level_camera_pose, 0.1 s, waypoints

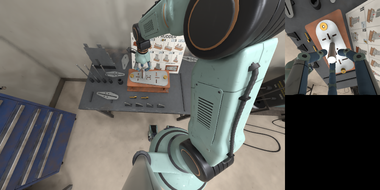R 0 536 410, -1 100 0, 82 1 57, 33, tips 0 -25 146, 21 12 147, -22 12 147. Base. Camera 1500, 0 93 37, 100 0 0
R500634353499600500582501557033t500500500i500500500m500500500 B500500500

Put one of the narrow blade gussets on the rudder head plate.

R500630352500600500582500558031t500502499i496498498m503498498
